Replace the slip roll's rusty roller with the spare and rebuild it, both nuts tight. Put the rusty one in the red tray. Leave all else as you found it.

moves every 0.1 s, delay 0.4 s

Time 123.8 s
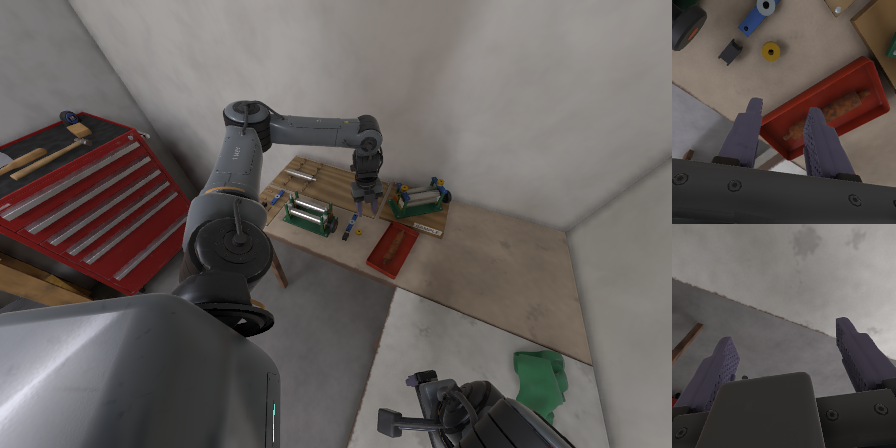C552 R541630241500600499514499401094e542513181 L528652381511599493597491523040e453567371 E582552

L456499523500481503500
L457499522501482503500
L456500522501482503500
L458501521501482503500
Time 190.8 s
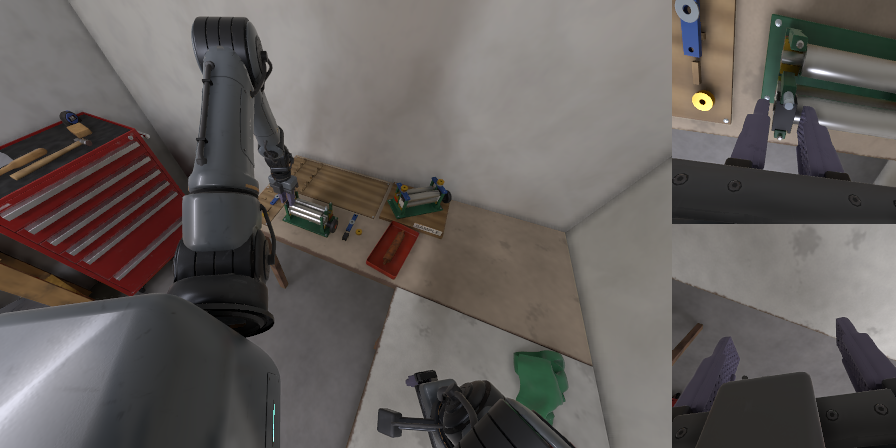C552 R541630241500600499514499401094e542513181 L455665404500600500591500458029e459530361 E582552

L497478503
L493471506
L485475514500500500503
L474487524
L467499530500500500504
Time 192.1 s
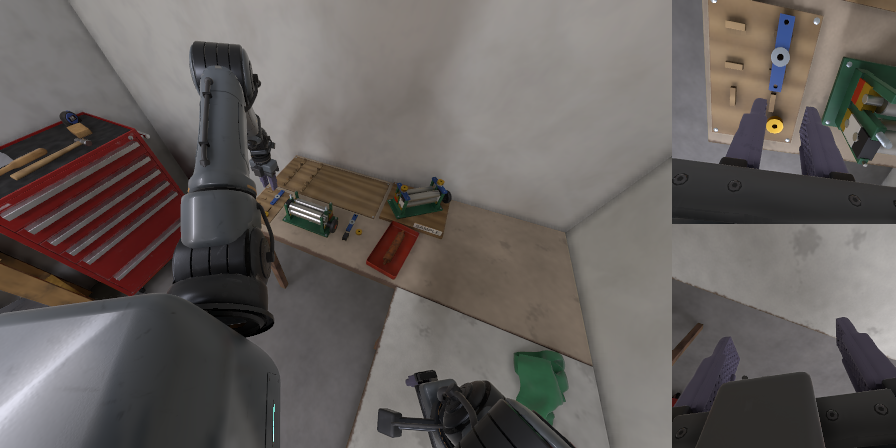C552 R541630241500600499514499401094e542513181 L434663424500600500591500458033e452539365 E582552

hold
L500501500
hold
hold
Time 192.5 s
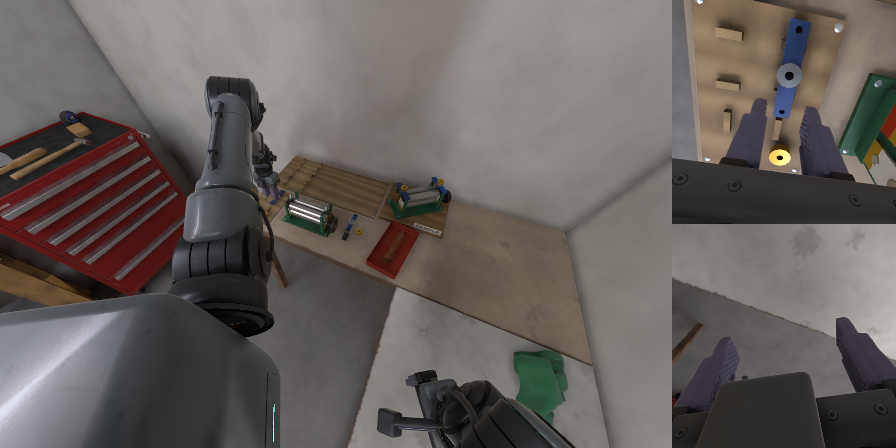C552 R541630241500600499514499401094e542513181 L432678425500600500591500458033e450553369 E582552

L500508500500500500497
L500515501
L500517500
L500513500
L500507500
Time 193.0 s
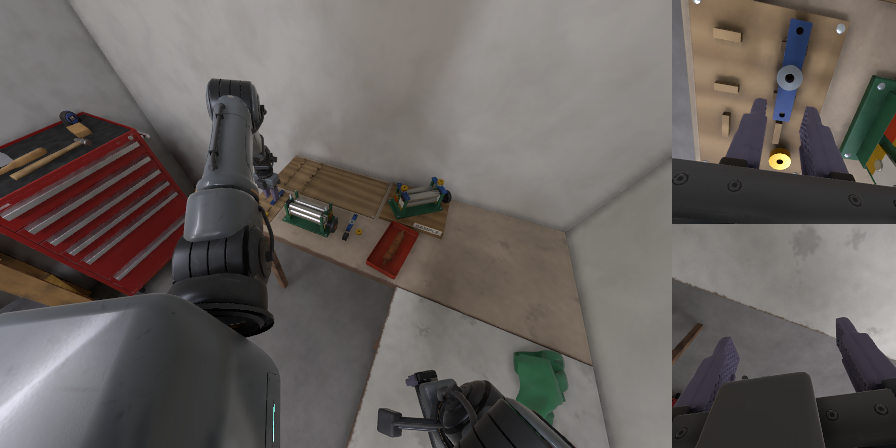C552 R541630241500600499514499401094e542513181 L432679425500600500591500458033e450555369 E582552

L500502500
hold
L500500500500500500470
hold
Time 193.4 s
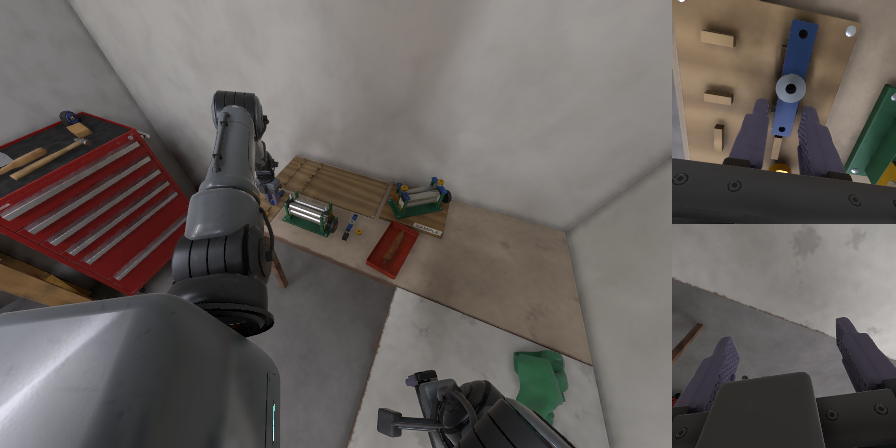C552 R541630241500600499514499401094e542513181 L432685425500600500591500458030e450560370 E582552

hold
hold
hold
hold
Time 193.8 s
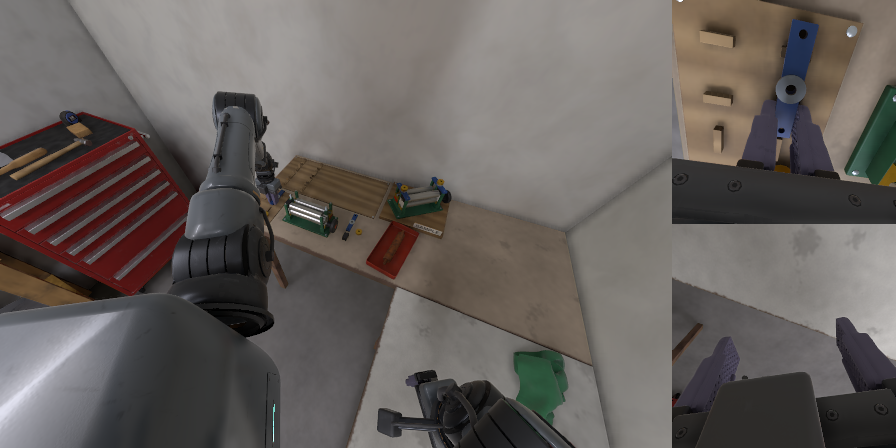C552 R541630241500600499514499401094e542513181 L432686425500600500591500458017e450561370 E582552

L500491500
L500480500
L500466501
L500457500
L502451499
L506451495
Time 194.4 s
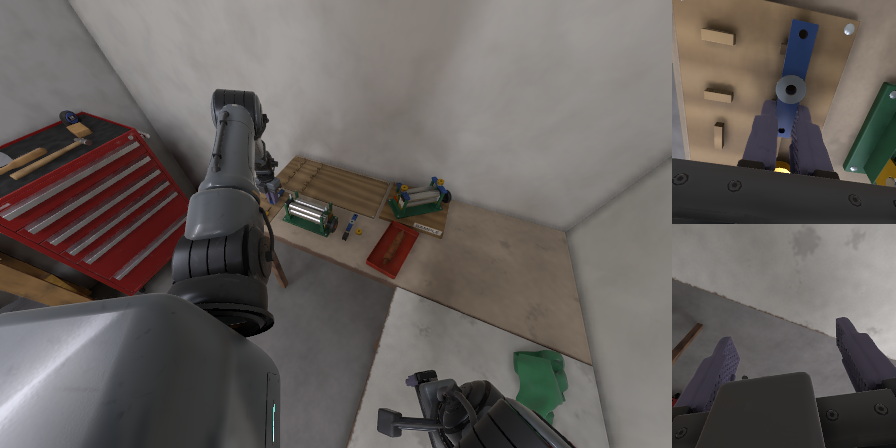C553 R541630241500600499514499401094e542513181 L432683425500600500591500458017e450560370 E582552

L515458485
L525468476
L532482468
L534494465
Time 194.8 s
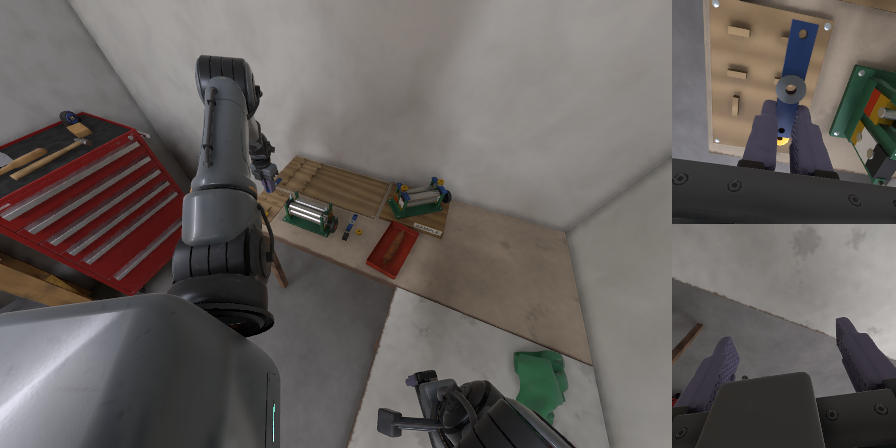C552 R541630241500600499514499401094e542513181 L433664424500600501591501458017e451544366 E582552

L532503467
L527508473
L516512484
L506514494
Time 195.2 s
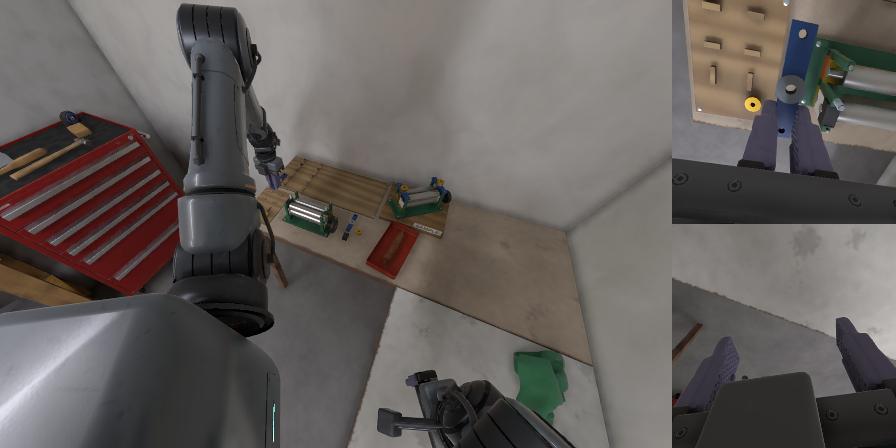C552 R541630241500600499514499401094e542513181 L444652413500600501591501458017e456527359 E582552

L501509499
hold
L500500501
hold
